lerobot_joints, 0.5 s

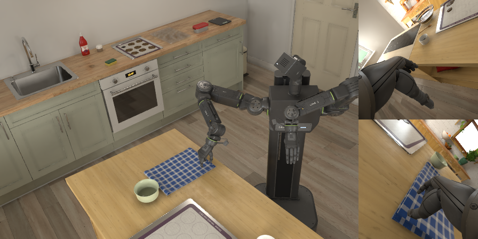R joints 42 111 -54 132 57 -64 85, 366 -473 949, 0 0 -100, 71 -71 0, 30, tips 12 10 105, 13 68 106, 5 37 63, -9 34 56, -18 33 50. L joints 140 7 -113 105 97 -67 95, 449 -65 1096, 0 0 -100, -100 0 0, 81, tips 13 10 103, 18 -89 104, 3 -90 105, -11 -90 102, -24 -88 86. Torso joints 672. Camera 1780 -265 2217, -81 -19 -56, -16 98 -10
{"right_j1.pos": 42.3, "right_j2.pos": 111.4, "right_j3.pos": -53.7, "right_j4.pos": 132.2, "right_j5.pos": 56.7, "right_j6.pos": -64.4, "right_j7.pos": 85.1, "right_grip.pos": 37, "right_thumb_x.pos": 12.3, "right_thumb_y.pos": 9.8, "right_thumb_z.pos": 104.6, "right_index_x.pos": 12.6, "right_index_y.pos": 68.5, "right_index_z.pos": 105.8, "right_middle_x.pos": 5.3, "right_middle_y.pos": 36.7, "right_middle_z.pos": 62.8, "right_ring_x.pos": -8.8, "right_ring_y.pos": 34.1, "right_ring_z.pos": 55.6, "right_little_x.pos": -18.0, "right_little_y.pos": 32.9, "right_little_z.pos": 49.9, "left_j1.pos": 139.6, "left_j2.pos": 6.7, "left_j3.pos": -112.6, "left_j4.pos": 105.4, "left_j5.pos": 97.2, "left_j6.pos": -66.7, "left_j7.pos": 94.8, "left_grip.pos": 100, "left_thumb_x.pos": 12.6, "left_thumb_y.pos": 10.3, "left_thumb_z.pos": 103.3, "left_index_x.pos": 17.7, "left_index_y.pos": -89.0, "left_index_z.pos": 104.3, "left_middle_x.pos": 3.3, "left_middle_y.pos": -89.5, "left_middle_z.pos": 105.2, "left_ring_x.pos": -10.5, "left_ring_y.pos": -90.1, "left_ring_z.pos": 102.1, "left_little_x.pos": -23.6, "left_little_y.pos": -87.9, "left_little_z.pos": 85.7, "t1.pos": 672.0}

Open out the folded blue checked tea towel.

{"right_j1.pos": 41.1, "right_j2.pos": 109.9, "right_j3.pos": -56.0, "right_j4.pos": 132.0, "right_j5.pos": 52.8, "right_j6.pos": -63.3, "right_j7.pos": 87.7, "right_grip.pos": 38, "right_thumb_x.pos": 12.4, "right_thumb_y.pos": 9.7, "right_thumb_z.pos": 104.6, "right_index_x.pos": 12.7, "right_index_y.pos": 68.6, "right_index_z.pos": 105.9, "right_middle_x.pos": 5.3, "right_middle_y.pos": 36.7, "right_middle_z.pos": 62.9, "right_ring_x.pos": -8.9, "right_ring_y.pos": 34.1, "right_ring_z.pos": 55.7, "right_little_x.pos": -17.7, "right_little_y.pos": 32.8, "right_little_z.pos": 49.8, "left_j1.pos": 139.6, "left_j2.pos": 6.7, "left_j3.pos": -112.6, "left_j4.pos": 105.4, "left_j5.pos": 97.2, "left_j6.pos": -66.7, "left_j7.pos": 94.8, "left_grip.pos": 100, "left_thumb_x.pos": 12.6, "left_thumb_y.pos": 10.3, "left_thumb_z.pos": 103.3, "left_index_x.pos": 17.7, "left_index_y.pos": -89.0, "left_index_z.pos": 104.3, "left_middle_x.pos": 3.3, "left_middle_y.pos": -89.5, "left_middle_z.pos": 105.2, "left_ring_x.pos": -10.5, "left_ring_y.pos": -90.1, "left_ring_z.pos": 102.1, "left_little_x.pos": -23.6, "left_little_y.pos": -87.9, "left_little_z.pos": 85.7, "t1.pos": 672.0}
